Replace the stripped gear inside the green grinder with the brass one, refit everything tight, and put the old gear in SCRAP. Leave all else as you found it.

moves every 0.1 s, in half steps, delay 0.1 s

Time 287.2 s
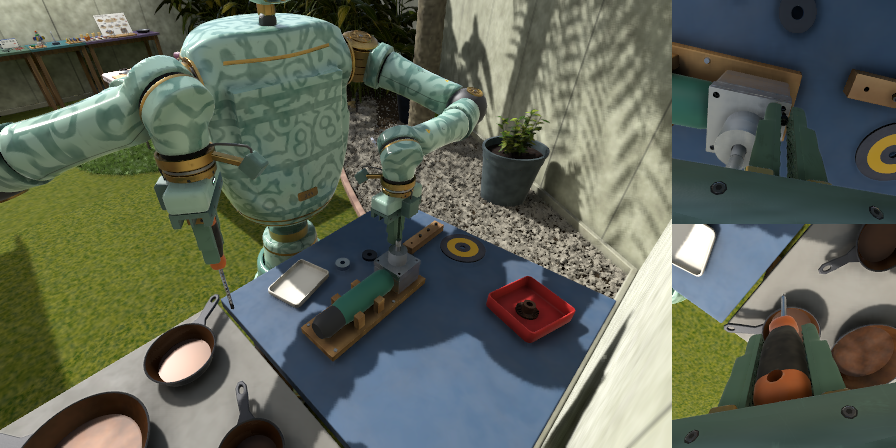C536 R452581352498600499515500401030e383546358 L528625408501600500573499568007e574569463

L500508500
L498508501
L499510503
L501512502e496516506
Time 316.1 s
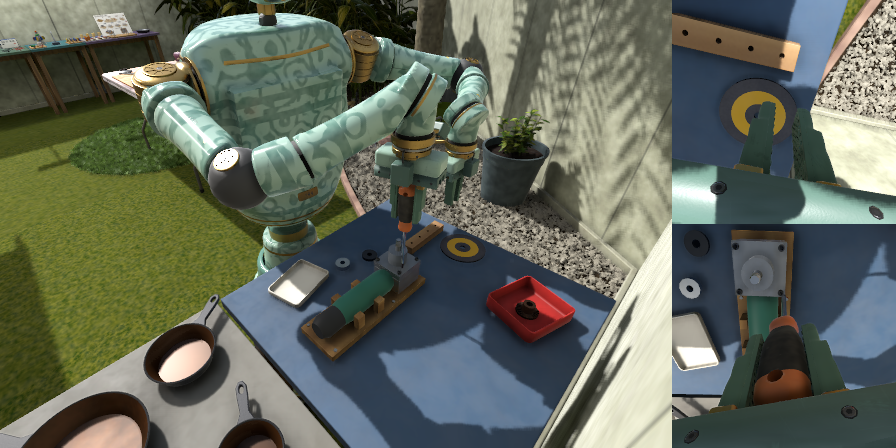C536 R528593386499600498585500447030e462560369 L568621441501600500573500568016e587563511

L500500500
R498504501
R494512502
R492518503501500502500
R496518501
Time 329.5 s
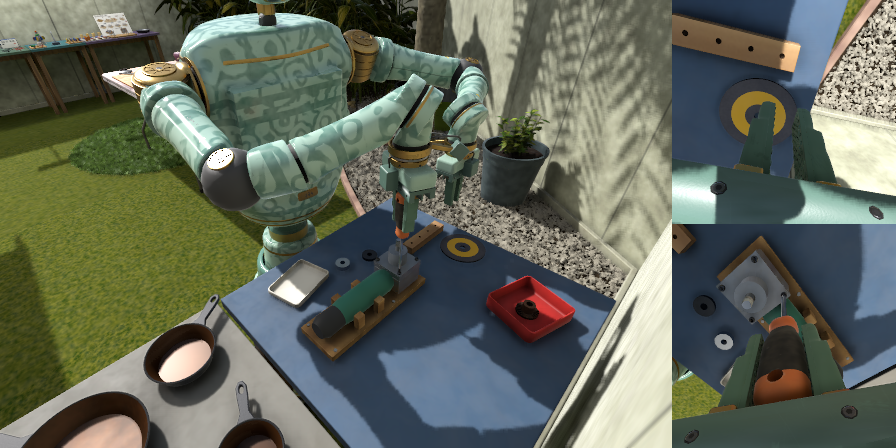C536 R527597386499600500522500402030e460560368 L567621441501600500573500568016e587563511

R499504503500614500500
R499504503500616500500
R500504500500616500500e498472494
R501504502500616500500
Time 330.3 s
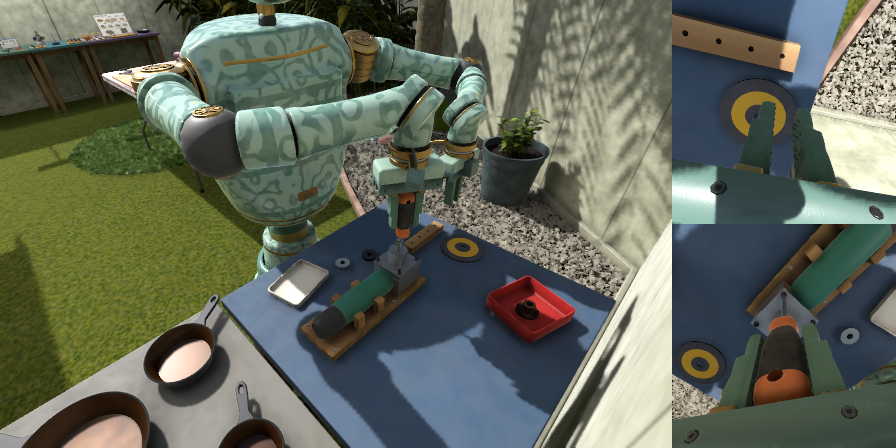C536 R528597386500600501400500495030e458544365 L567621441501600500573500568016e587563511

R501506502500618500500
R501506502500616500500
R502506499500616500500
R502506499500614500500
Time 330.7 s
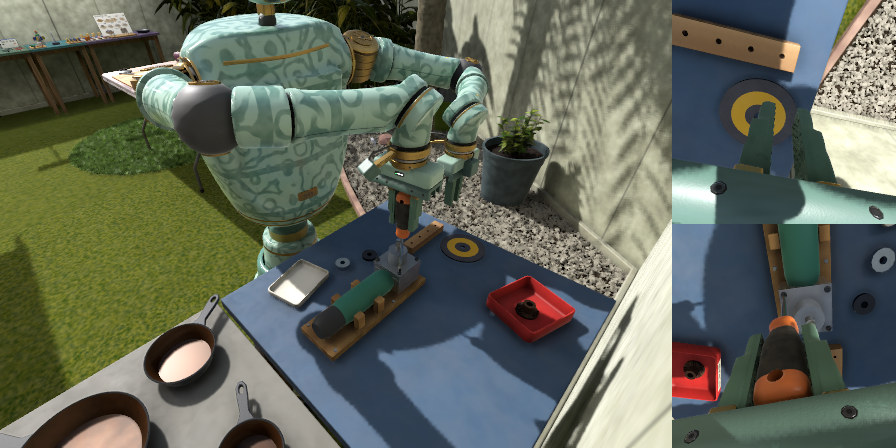C536 R528597386501600501433500574030e458536365 L567621441501600500573500568016e587563511

R500506500500618500500
R500506500497618499500
R500506500498616501500
R500506500498616501500
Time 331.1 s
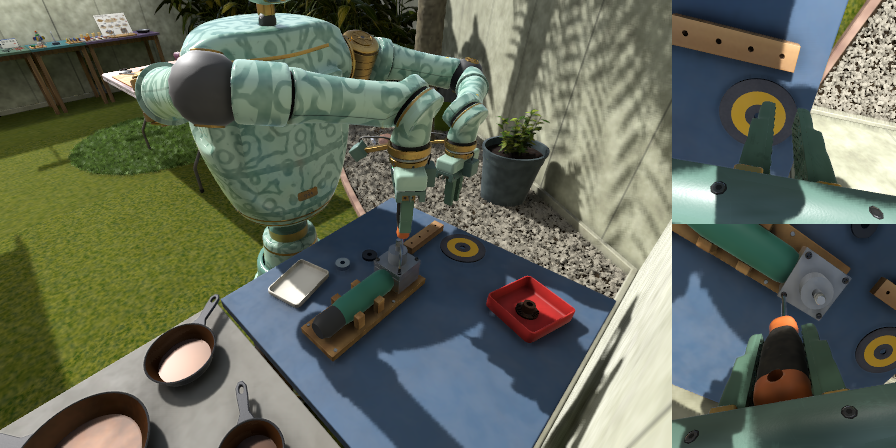C536 R528597386501600499515500599030e459528368 L567621442501600500573500568016e587563511

R500506500498616501500
R500506500497614499500
R498506501499594498500
R500504500500572500500
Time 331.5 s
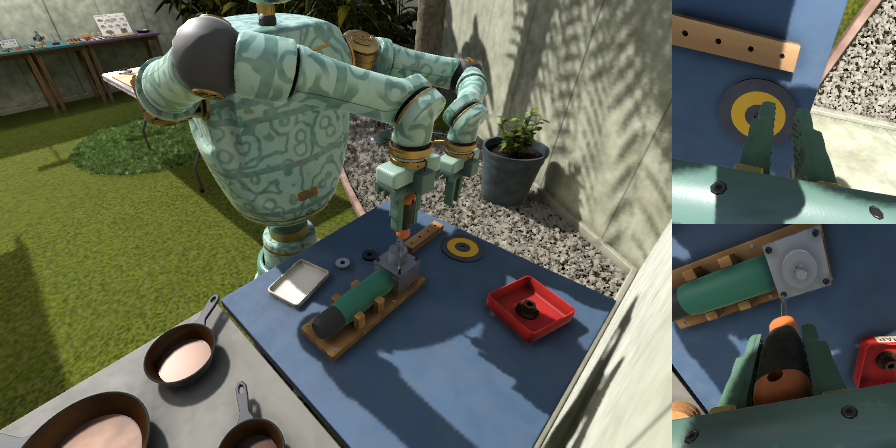C536 R528597386500600499585500553030e461520372 L567621442501600500573500568016e587563511

R500496500500538500500e501494504
R500488500500508500500
R500488500500476500500
R498494501500446500500
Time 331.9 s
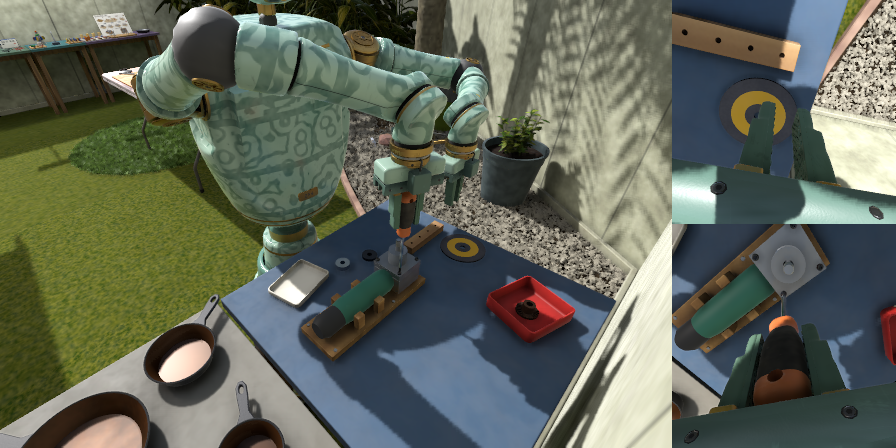C536 R528595386500600499594500535030e461517373 L568621441501600500573500568016e587563511

R498498501500416500500
R500498500502394499500
R500500500500388500500
R501500502500384500500
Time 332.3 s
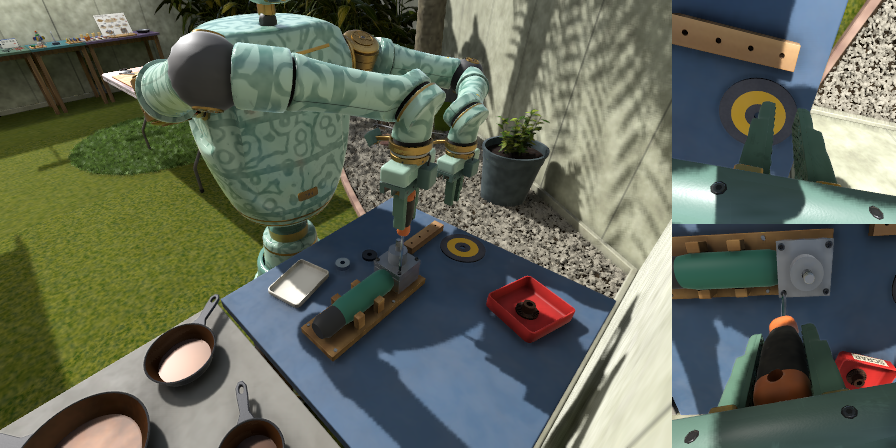C536 R528595386501600499551500586030e459523369 L568621441501600500573500568016e587563511

R499500503500384500500
R498500501500384500500
R498500501500384500500
R499498503500384500500
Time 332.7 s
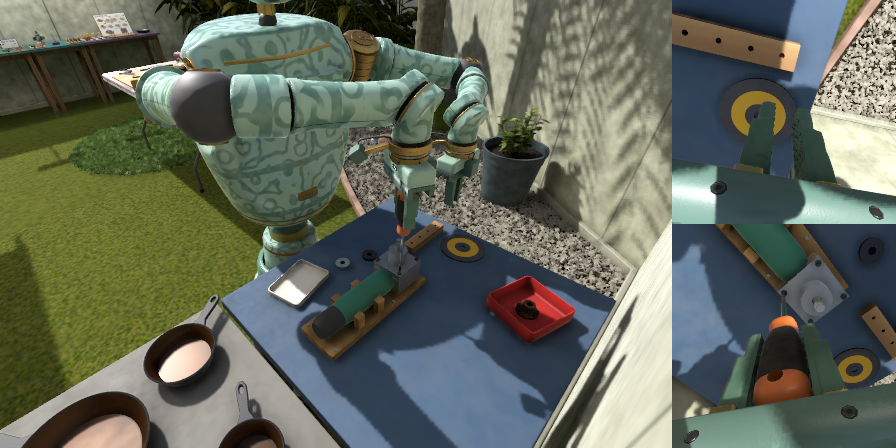C536 R528595386501600500465500594030e458533366 L567621441501600500573500568016e587563511

R499498503502386499500
R498500501500386500500
R498500501500386500500
R499500503500386500500
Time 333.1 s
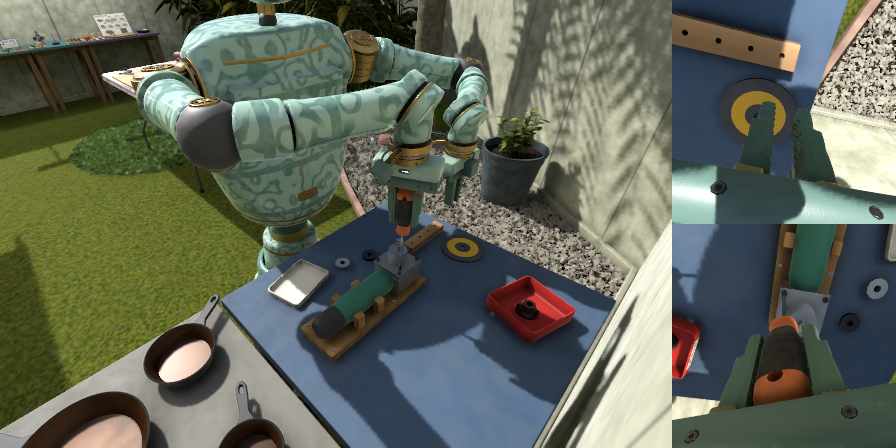C536 R528595386501600501406500533030e458541365 L567621441501600500573500568016e587563511

R501500502500384500500
R500498500500384500500
R498498501500384500500
R498500501500386500500
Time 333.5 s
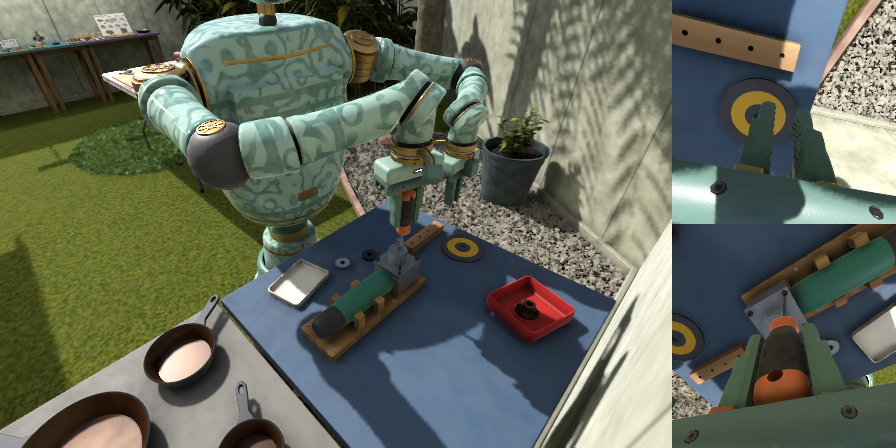C536 R528595386499600502415500447030e459549365 L568621441501600500573500568016e587563511

R498500501500386500500
R498498501500382500500
R498498501500384500500
R498500501500388500500
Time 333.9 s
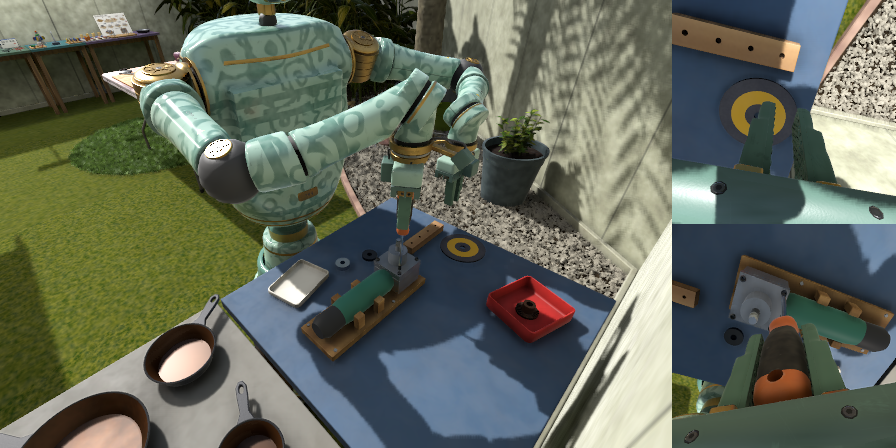C536 R527595386499600501498501400030e460558368 L568621441501600500573500568016e587563511

R498500501500406500500
R500500500500432500500
R500500500500464500500
hold
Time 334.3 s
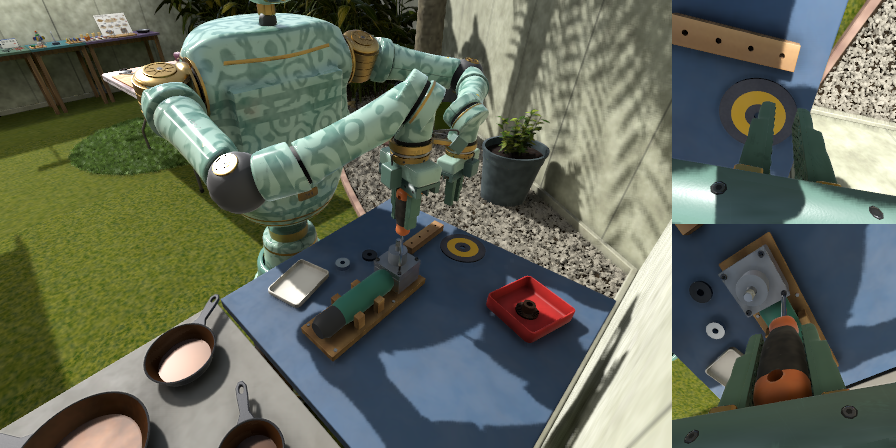C536 R527595386499600500548500412030e461562369 L567621441501600500573500568016e587563511

hold
R499508503500500500500
R499516503500504500500
R498512501500526500500
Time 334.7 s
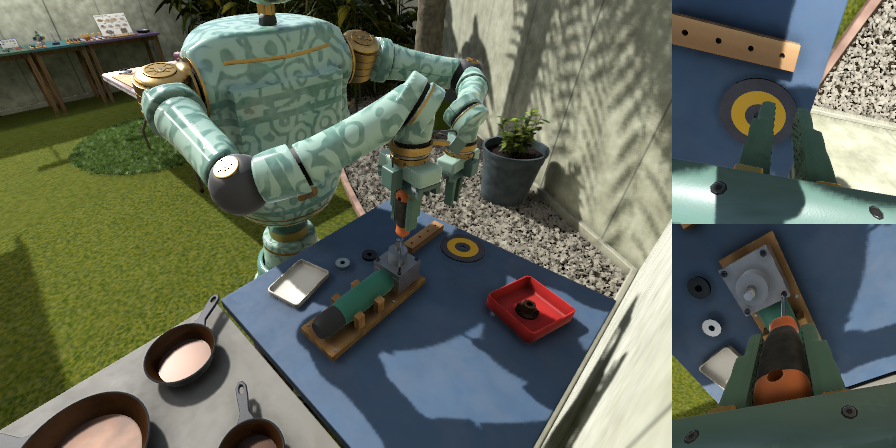C536 R527596386499600500550501413030e461563370 L567621441501600500573500568016e587563511

R498504501500552500500
R500504500500582500500
R500504500500604500500
R500504500500612500500
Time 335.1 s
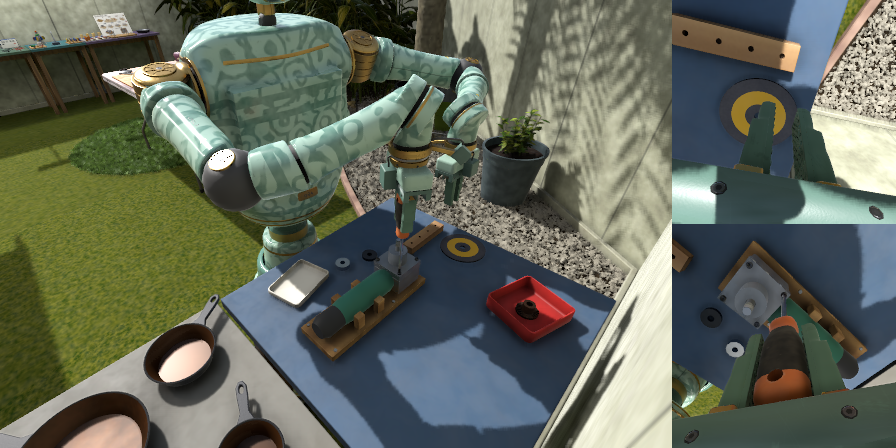C536 R527597386499600500494500400030e460558367 L567621441501600500573500568016e587563511

R501504502500612500500
R500504500500612500500
R500504500502614499500
R500504500502614499500
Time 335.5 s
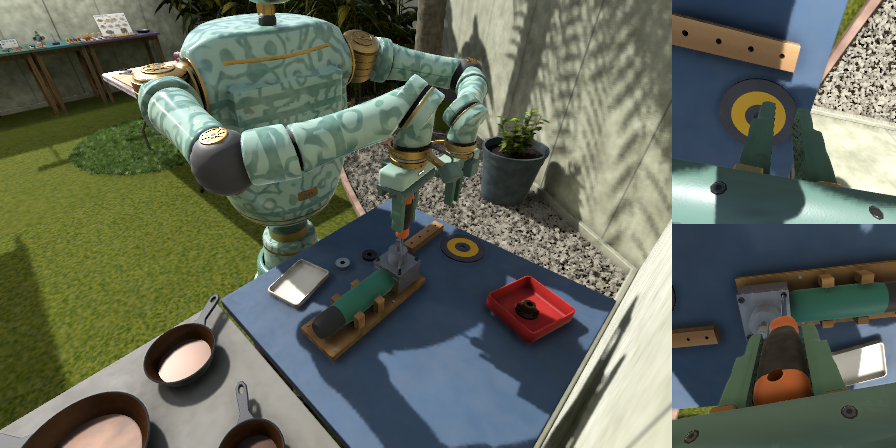C536 R527597386499600501428500430030e459552366 L567621441501600500573500568016e587563511

R501504502500614500500
R501504502500616500500
R501504502500616500500
R502506499500616500500
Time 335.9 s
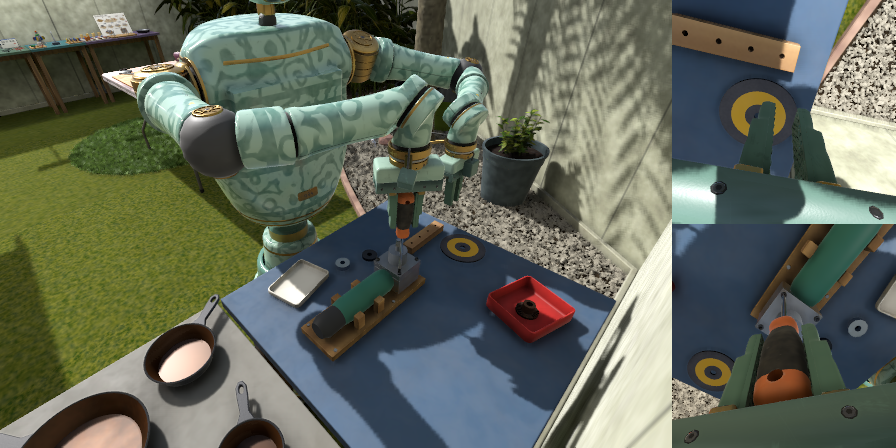C536 R528597386500600501400500507030e458544365 L567621441501600500573500568016e587563511

R502506499500618500500
R500506500499620498500
R500506500499618498500
R502506499500620500500
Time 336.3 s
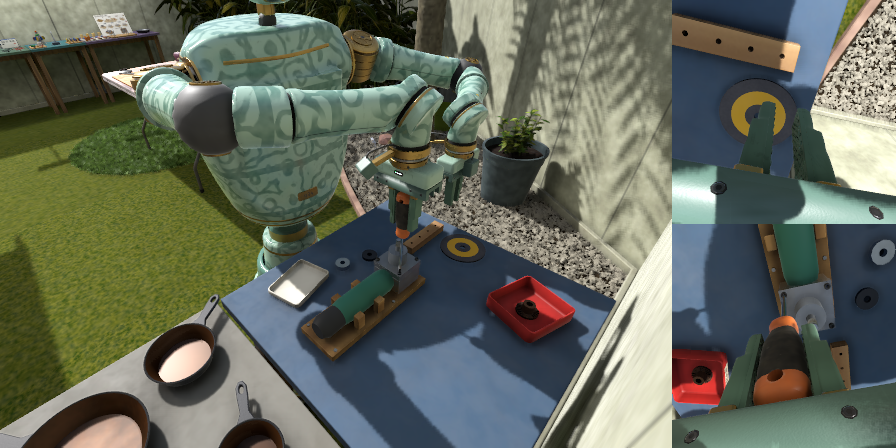C536 R528597386501600500439501579030e458536365 L567621442501600500573500568016e587563511

R502506499500620500500
R500506500499622498500
R500506500499618498500
R499506498500602500500
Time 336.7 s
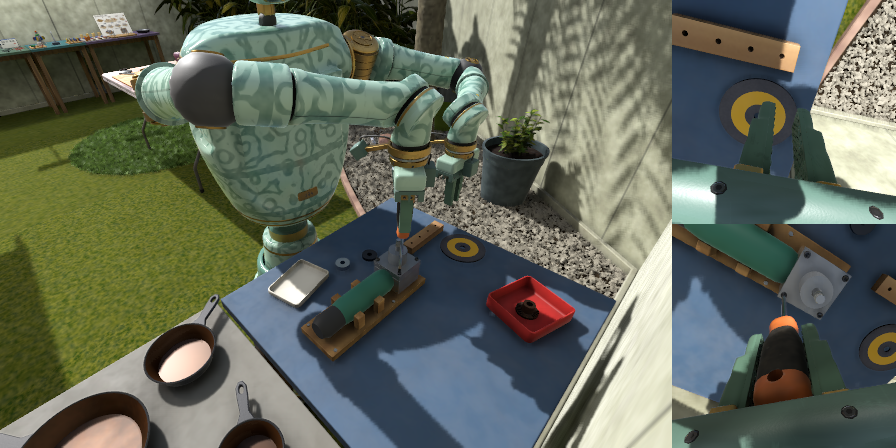C536 R528597386501600499519501598030e459528368 L567621442501600500573500568016e587563511

R501506497500578500500
R500506500500548500500
hold
hold
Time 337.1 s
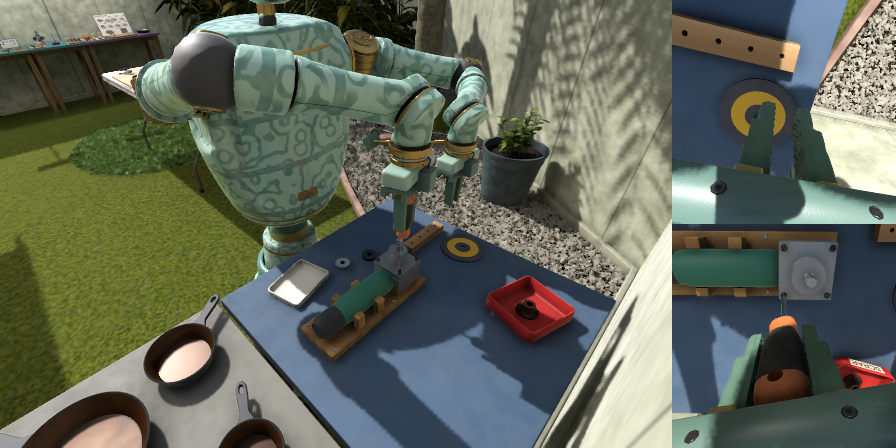C536 R528597386501600499556501583030e460524370 L567621442501600500573500568016e587563511

hold
R499506498500502500500
R499504498502492499500
R499496498500492500500
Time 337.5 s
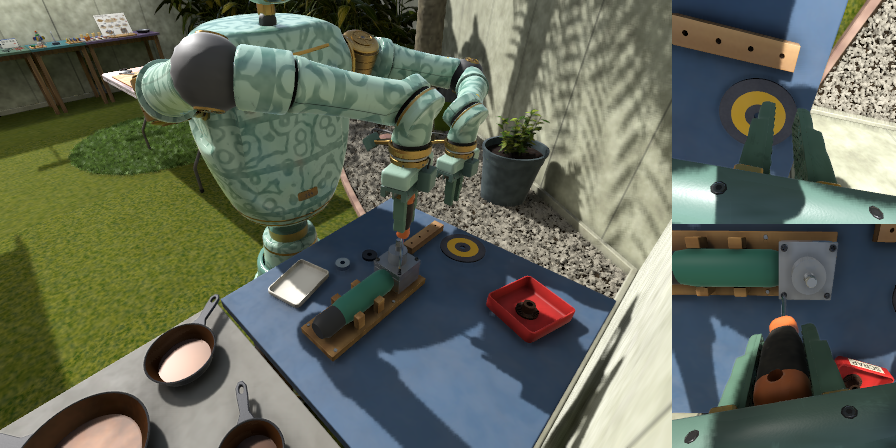C536 R528597386501600499555501584030e460524370 L567621441501600500573500568016e587563511

R500488500
R500484500
R499488503500496500500
R498494501500474500500
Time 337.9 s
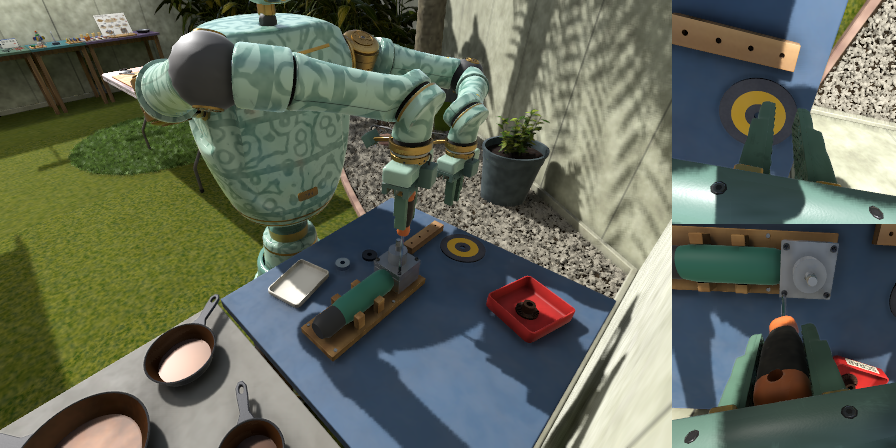C536 R528595386501600499552501585030e460523370 L568621441501600500573500568016e587563511

R498498501500448500500
R496500501502420499500
R492500503502400499500
R491500503500392500500
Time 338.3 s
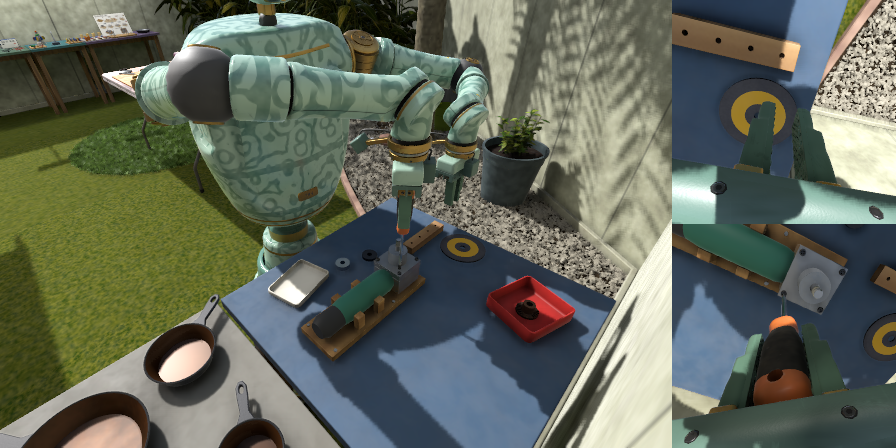C536 R528594386501600500507500600030e458527368 L568621441501600500573500568016e587563511

R489498504500390500500
R486498507500390500500
R484500508500390500500
R484500508500390500500
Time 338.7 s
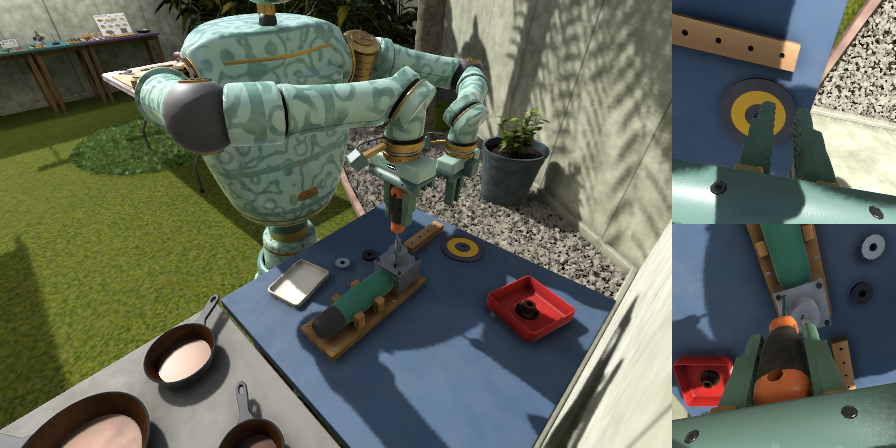C536 R525594388501600501430501571030e456535364 L568621441501600500573500568016e587563511

R485498510500390500500
R485498512500390500500
R485498512501390502500
R486498514501390502500
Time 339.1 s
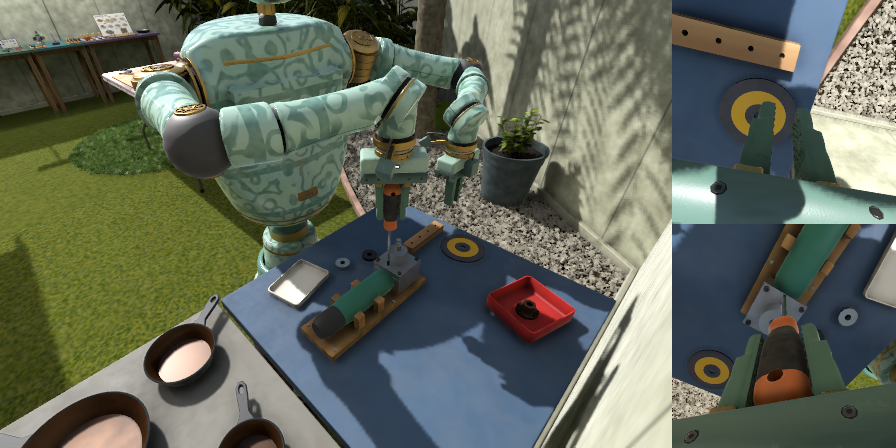C536 R522594390501600501400501495030e454543362 L568621441501600500573500568016e587563511

R488500513500390500500
R488500515500390500500
R491498516500390500500e505540507
R491498516500390500500e508542510
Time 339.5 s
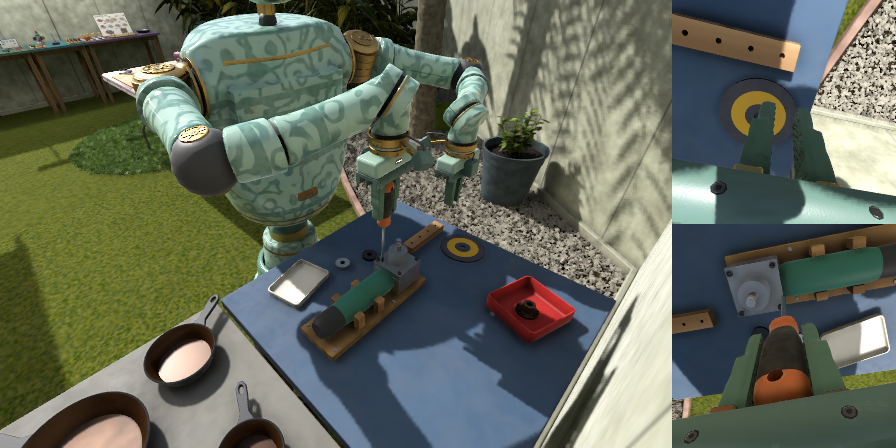C536 R519594393499600501438500421030e454550362 L567621441501600500573500568016e587563511

R493500515500390500500e508538510
R495500515500392500500e509536512
R496498512501392502500e508522510
R497498510501390502500e504506505
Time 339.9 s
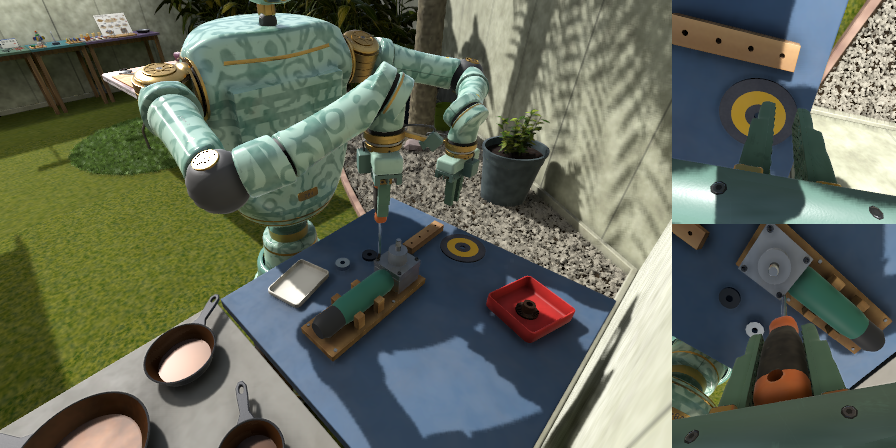C536 R518594396499600500517500402030e456559365 L568621441501600500573500568016e587563511

R497500510500392500500e504510505
R498500505500412500500
R499498503500434500500
R498498501500464500500
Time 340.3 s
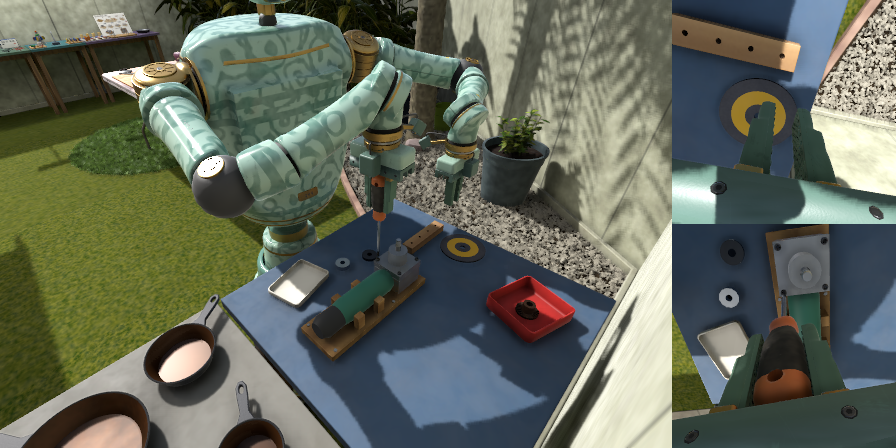C536 R517594397499600499579500438030e457562366 L567621441501600500573500568016e587563511

hold
hold
R500500500
R500500500500500500500
R501504502
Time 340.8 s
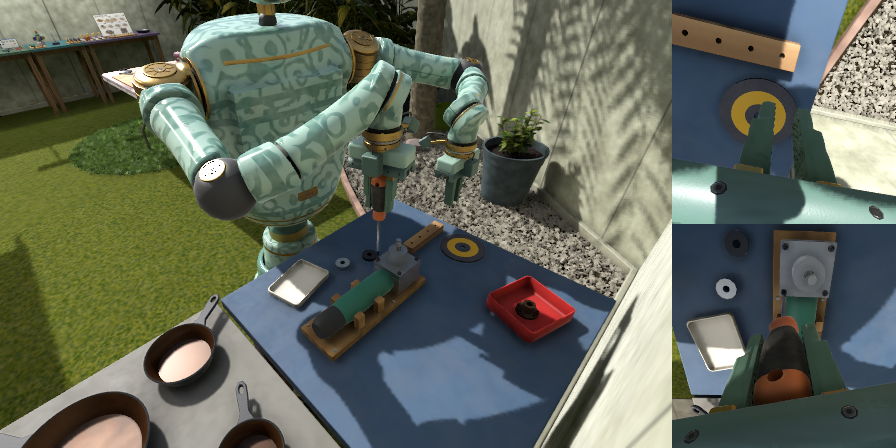C536 R517594397499600499585500447030e457563366 L567621441501600500573500568016e587563511

R499508503
R498512501
R500514500500504500500
R500510500502526499500
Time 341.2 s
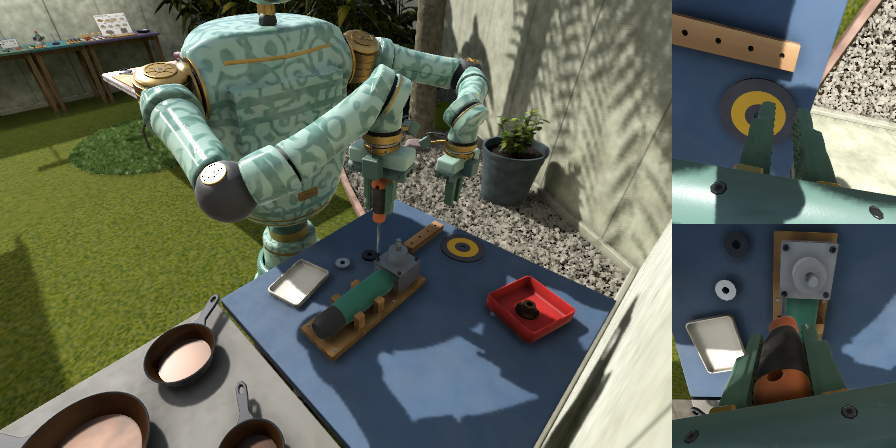C536 R517596397499600499585500447030e457565367 L568621441501600500573500568016e587563511

R498504501500550500500
R499504503500578500500
R501504502500598500500e496472489
R500504500500608500500
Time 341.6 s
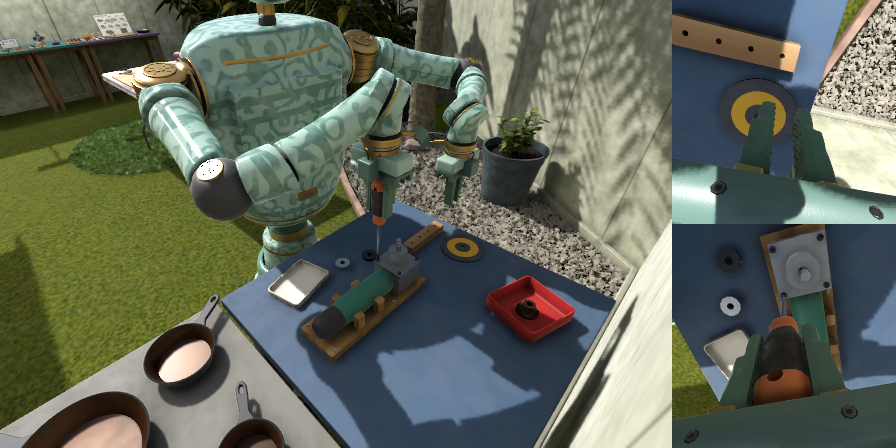C536 R517597397499600499561500420030e456562366 L567621441501600500573500568016e587563511

R500504500500610500500
R501504502500608500500
R501504502500610500500e495468493
R501504502500608500500
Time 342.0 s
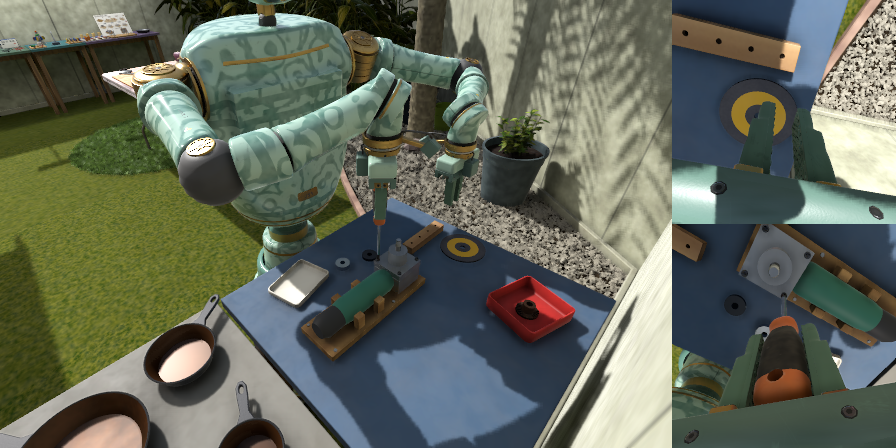C536 R517597397499600500483500401030e455553363 L567621441501600500573500568016e587563511

R501504502502610499500
R501504502502610499500
R501504502500610500500
R501504502500610500500
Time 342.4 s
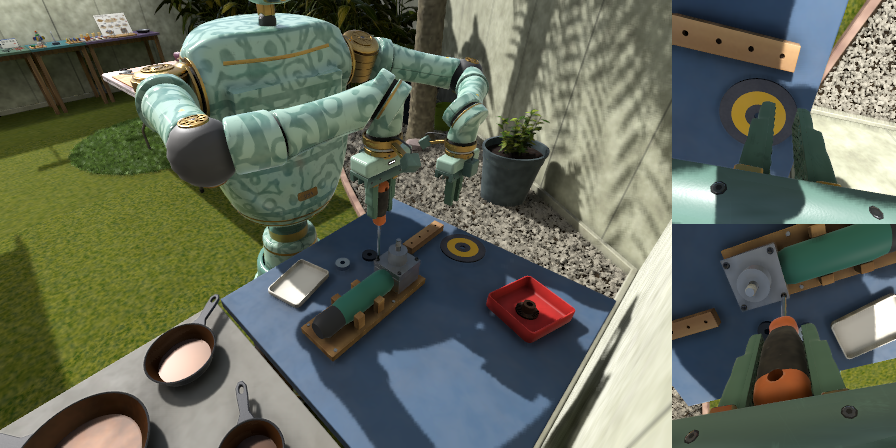C536 R518596397500600501416500445030e454545362 L567621441501600500573500568016e587563511

R501504502499608498500
R501504502499608498500
R501504502499610498500e499472503
R500504500500610500500
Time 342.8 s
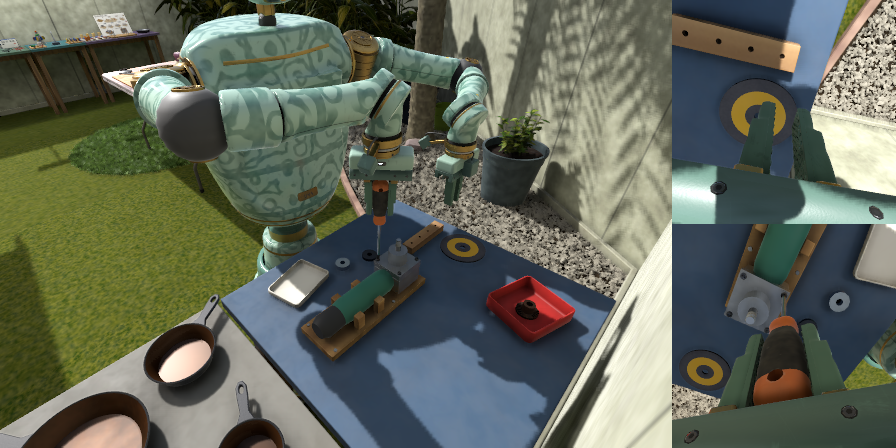C536 R518596397500600500403500525030e454536363 L567621441501600500573500568016e587563511

R502506499502610499500
R500506500499610498500
R501506502497610499500
R502506499500610500500
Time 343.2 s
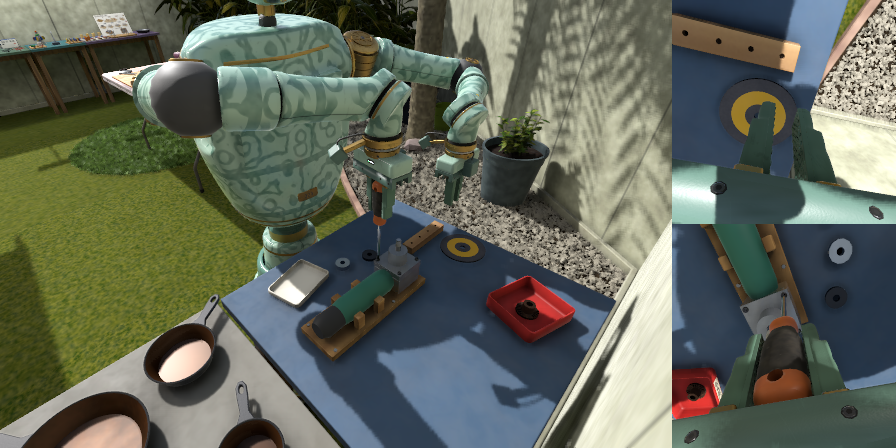C536 R518596397501600500452500588030e454528364 L567621441501600500573500568016e587563511

R502506499500612500500
R500506500499610498500
R500506500497610499500
R500506500498610501500
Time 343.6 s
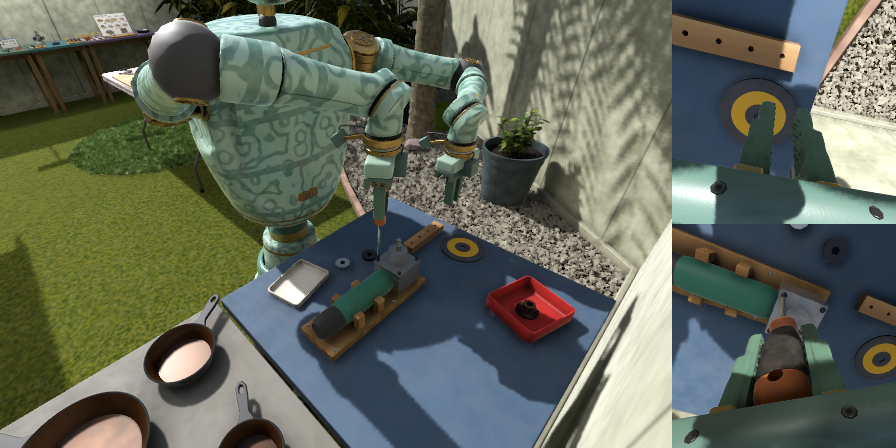C536 R518596397501600499532500595030e456519368 L567621441501600500573500568016e587563511

R500506500500606500500
R500506500499588498500
R498504501497568499500
R500496500500538500500
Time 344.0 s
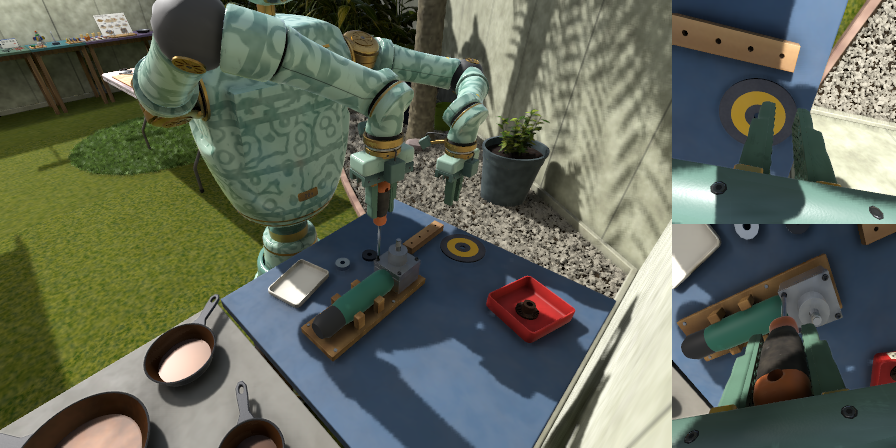C536 R518596397500600499589500547030e457511374 L567621441501600500573500568016e587563511

R500488500500508500500
R500488500500476500500
R498494501500446500500e493512486
R498498501500416500500
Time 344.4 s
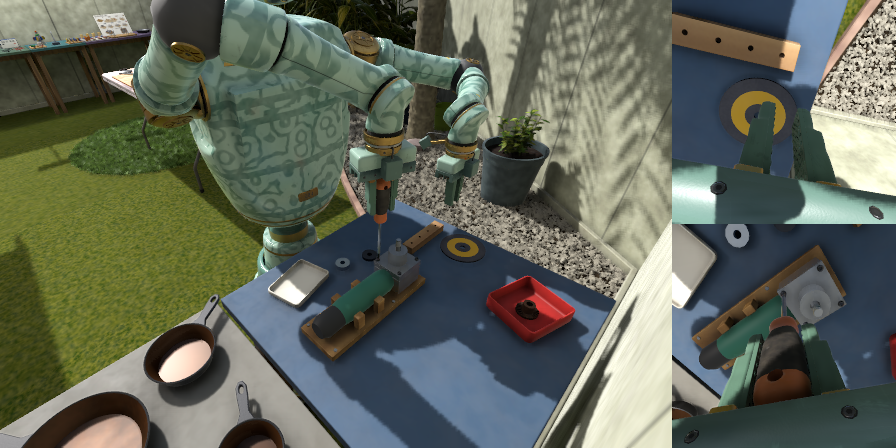C536 R518595397500600499592500539030e457509375 L568621441501600500573500568016e587563511

R500500500500394500500
R501500502502388499500
R498498501502384499500
R498500501500384500500
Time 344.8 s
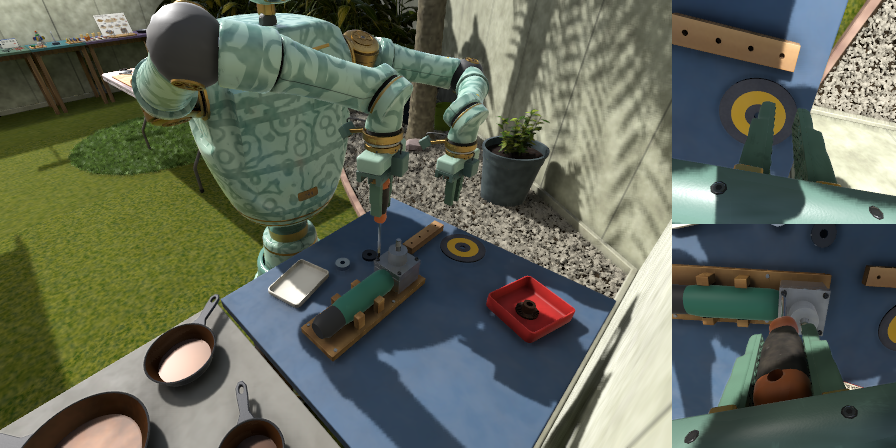C536 R518595397501600499541500591030e455517369 L568621441501600500573500568016e587563511

R500500500500384500500
R501500502500384500500
R499500503500384500500
R499500503500386500500
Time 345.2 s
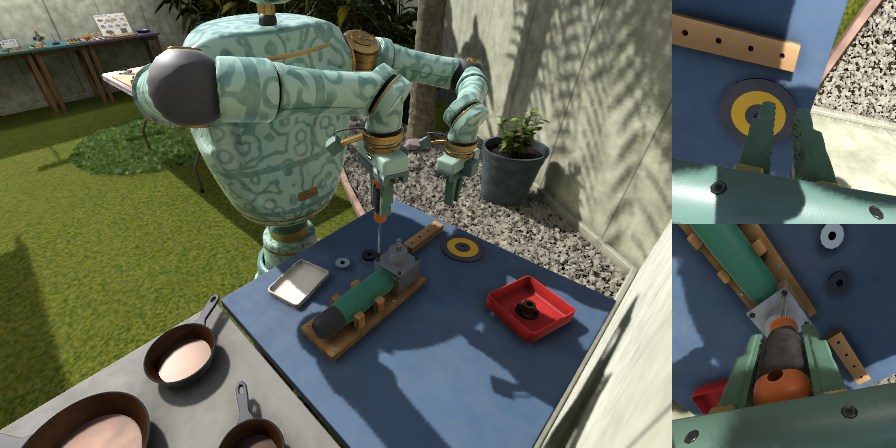C536 R518595397501600500455500589030e454528364 L568621441501600500573500568016e587563511

R498498501500384500500
R498498501500386500500
R498500501500384500500
R500500500500384500500
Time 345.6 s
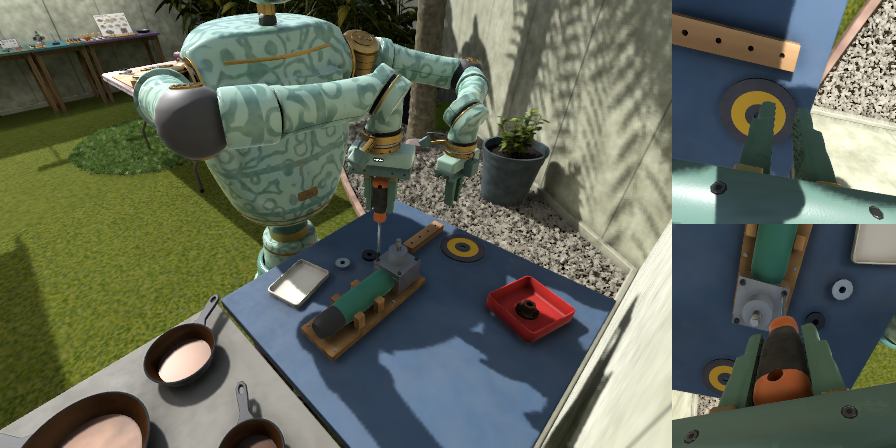C536 R518595397500600501402500522030e454537362 L568621441501600500573500568016e587563511

R498500501500386500500
R499500503500386500500
R499500503500384500500
R498498501500384500500
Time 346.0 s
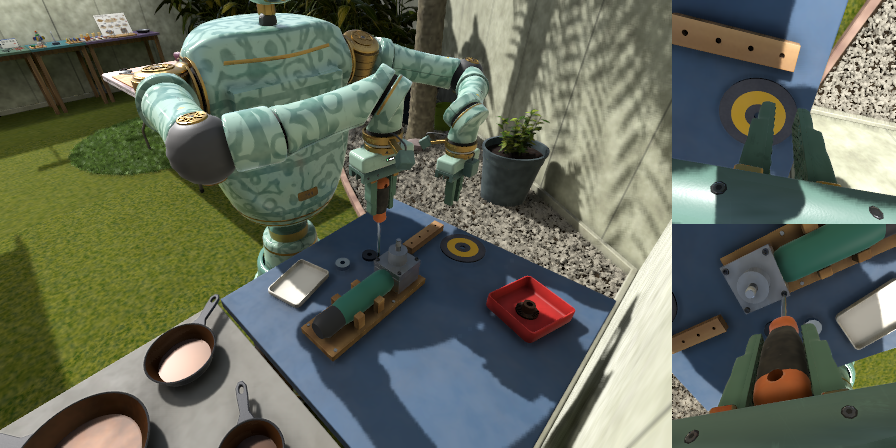C536 R518595397500600501421500438030e454546362 L567621441501600500573500568016e587563511

R498498501500384500500e505548507
R498500501500386500500
R499500503500388500500
R500498500500408500500
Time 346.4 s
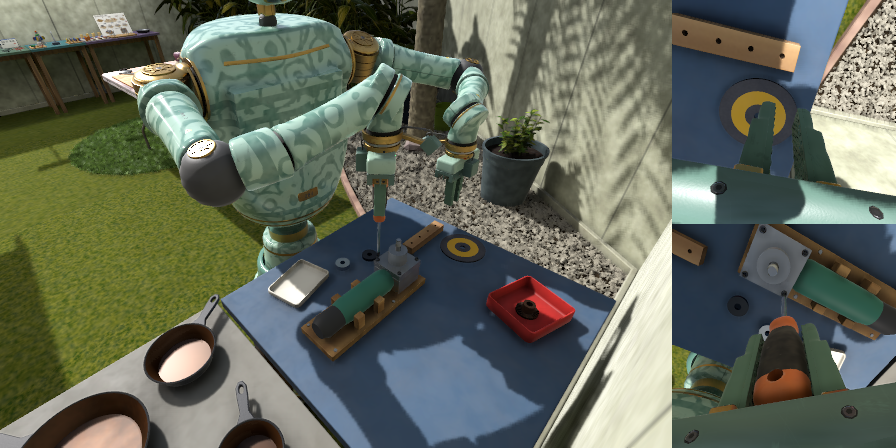C536 R517595397499600500499500400030e455556364 L567621441501600500573500568016e587563511

R500500500500432500500
R498500501500462500500
hold
hold
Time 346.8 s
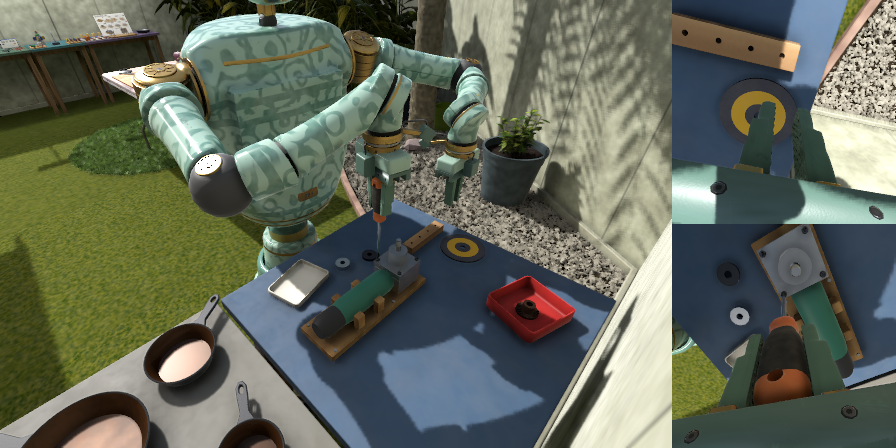C536 R517595397499600500549500413030e456561365 L568621441501600500573500568016e587563511

R501508502
R501516502500504500500
R498512501500526500500
R498504501502554499500e494494496
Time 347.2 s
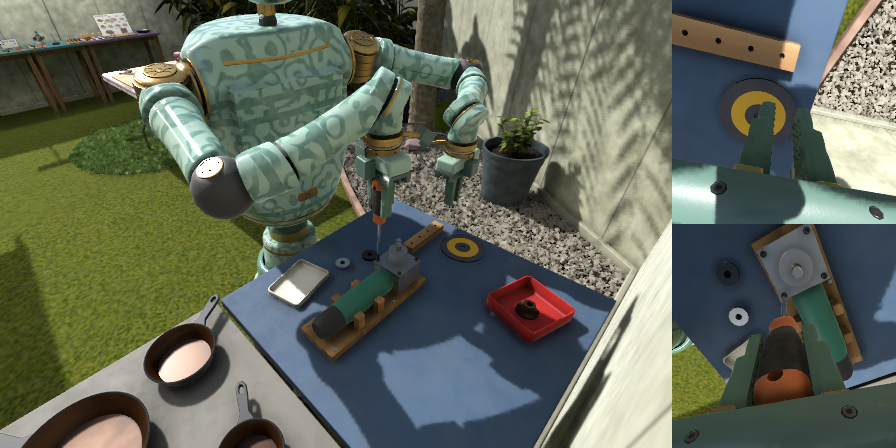C536 R517597397499600500549500413030e456562366 L567621441501600500573500568016e587563511

R498504501502584499500
R501504502500606500500
R501504502501616502500
R501504502501618502500e495464491
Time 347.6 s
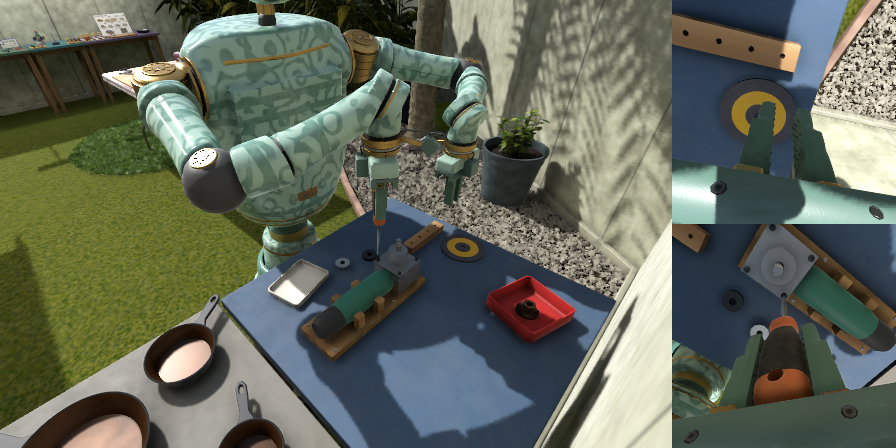C536 R517597397500600500481500402030e455554363 L567621441501600500573500568016e587563511

R499504503500616500500
R499504503500618500500
R501504502502618499500
R501504502502618499500
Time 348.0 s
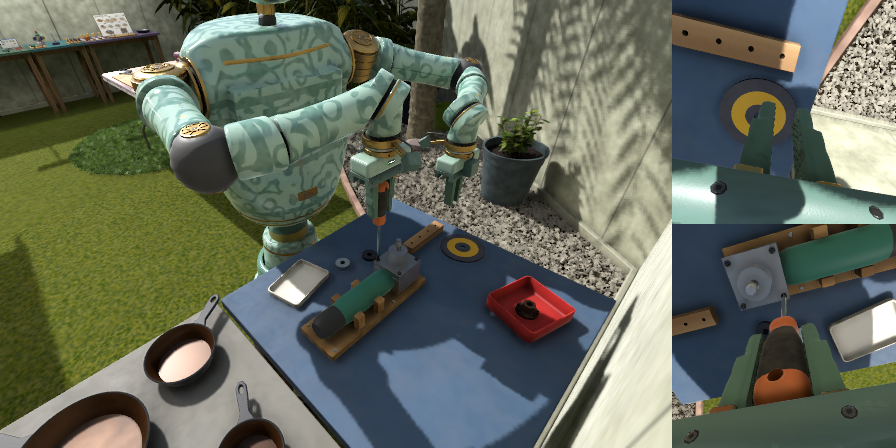C536 R517597397500600500418500443030e454548362 L567621441501600500573500568016e587563511

R501504502502618499500
R500504500500618500500e498466501
R500504500500620500500
R500504500500618500500
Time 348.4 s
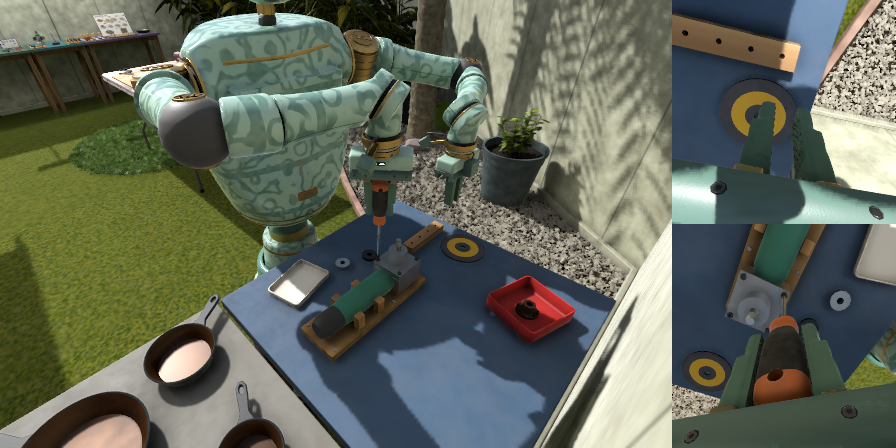C536 R518597397500600500404500527030e454539362 L567621441501600500573500568016e587563511

R500506500500618500500
R500506500500618500500
R500506500500618500500
R500506500500616500500
